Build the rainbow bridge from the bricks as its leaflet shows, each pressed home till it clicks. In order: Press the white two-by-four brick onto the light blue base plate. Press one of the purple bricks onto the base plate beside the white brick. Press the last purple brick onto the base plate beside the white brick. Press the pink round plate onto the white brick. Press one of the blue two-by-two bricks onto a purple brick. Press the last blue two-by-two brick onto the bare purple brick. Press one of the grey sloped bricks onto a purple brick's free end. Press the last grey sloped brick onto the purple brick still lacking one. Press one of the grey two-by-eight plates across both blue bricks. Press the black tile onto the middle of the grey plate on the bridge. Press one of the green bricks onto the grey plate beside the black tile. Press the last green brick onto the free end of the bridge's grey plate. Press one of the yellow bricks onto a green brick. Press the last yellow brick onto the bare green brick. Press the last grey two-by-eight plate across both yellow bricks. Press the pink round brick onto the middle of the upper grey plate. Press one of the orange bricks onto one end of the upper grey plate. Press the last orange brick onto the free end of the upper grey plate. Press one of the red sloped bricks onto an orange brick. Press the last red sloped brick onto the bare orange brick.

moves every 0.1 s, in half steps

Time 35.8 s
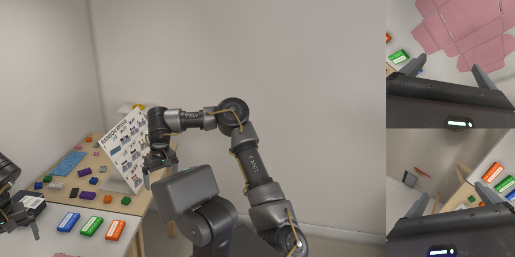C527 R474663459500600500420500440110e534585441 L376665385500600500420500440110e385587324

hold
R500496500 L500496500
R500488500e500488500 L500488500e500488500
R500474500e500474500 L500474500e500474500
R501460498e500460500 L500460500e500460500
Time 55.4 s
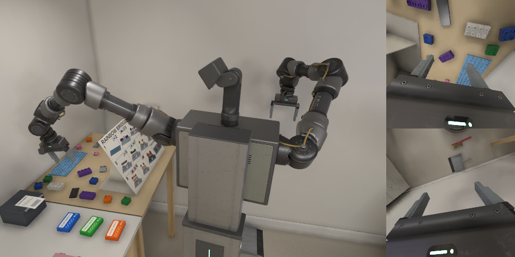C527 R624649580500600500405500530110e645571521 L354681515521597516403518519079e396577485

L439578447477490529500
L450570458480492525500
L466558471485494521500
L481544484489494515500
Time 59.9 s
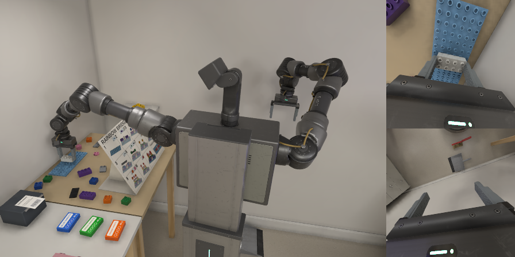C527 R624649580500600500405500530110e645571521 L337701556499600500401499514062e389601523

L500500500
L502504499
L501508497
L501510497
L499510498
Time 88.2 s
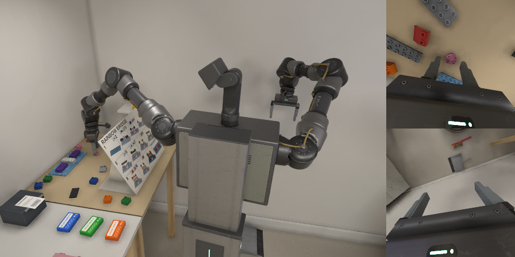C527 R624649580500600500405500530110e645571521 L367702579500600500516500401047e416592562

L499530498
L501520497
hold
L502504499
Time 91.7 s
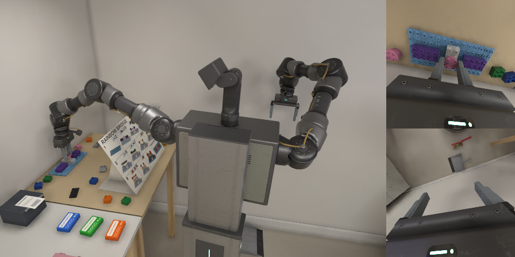C527 R624649580500600500405500530110e645571521 L337698556500600500485500401030e397600543

L499514498
L498512501
L498508501
L499504498
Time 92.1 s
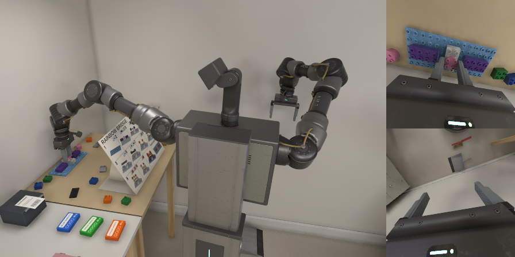C527 R624649580500600500405500530110e645571521 L337700555500600500485500401030e397602543

L501502497
L504500500
hold
L502500504
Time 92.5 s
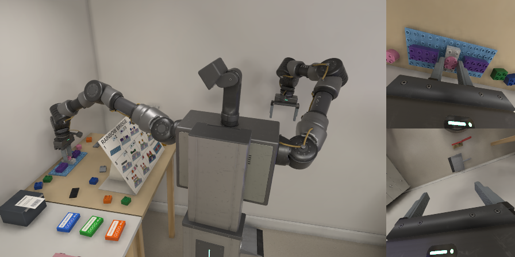C527 R624649580500600500405500530110e645571521 L338700555500600500485500401030e397602543

L499500503
L496500500
hold
L499502498
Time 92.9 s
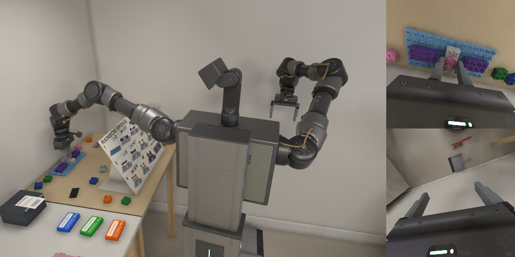C527 R624649580500600500405500530110e645571521 L337700556500600500485500401030e396602542

L504506498
L504512498
L502518499
L502524499
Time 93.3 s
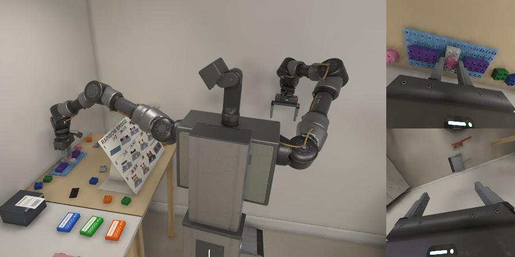C527 R625649580500600500405500530110e645571521 L337701556499600500485500401030e397603543

L502526499
hold
L502518499
L502510499
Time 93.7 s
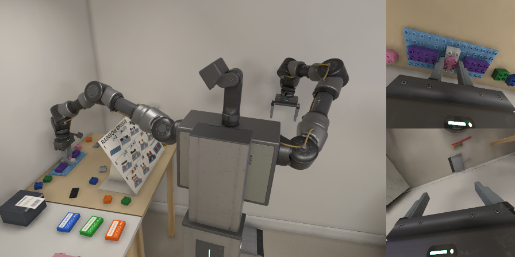C527 R625649580500600500405500530110e645571521 L337701556499600500485500401030e397603543

L502506499
L502502499
hold
hold
L502502499502500499515
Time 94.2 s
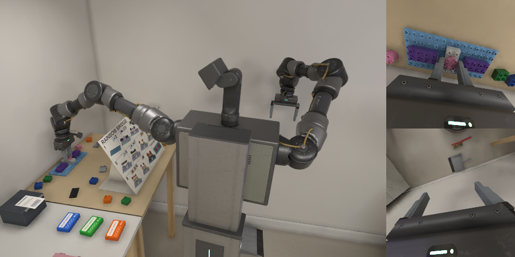C527 R624649580500600500405500530110e645571521 L337701556500600500485500401030e397603543

hold
hold
hold
L500496500
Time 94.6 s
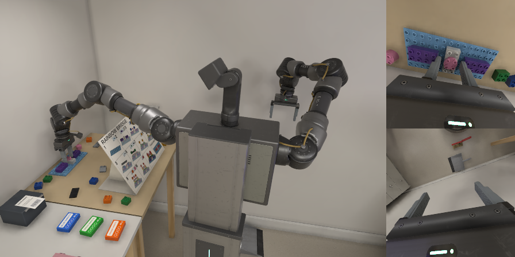C527 R624649580500600500405500530110e645571521 L338701556500600500485500401045e397603543

L500480500
L501460497500496500500
L510448492500484500500
L522448480500468500500
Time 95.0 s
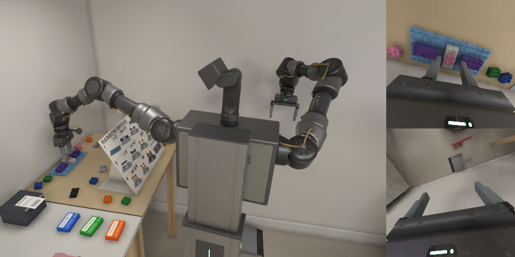C527 R624649580500600500405500530110e645571521 L338694554500600500492500400045e398598542

L540462466500454500500
L556478451500446500500
L564492445499442498500
L565498443499442498500e531456511
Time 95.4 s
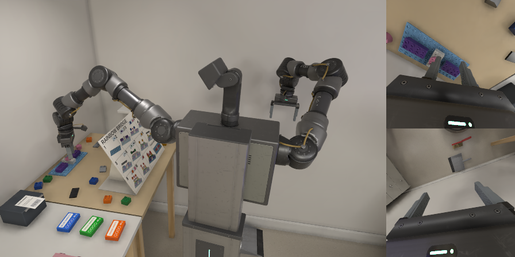C527 R624649580500600500405500530110e645571521 L349690545500600501529501404045e404586544

L565502443499442498500e527462508
L565504443498442501500
L567506442500440500500
L566504445500442500500
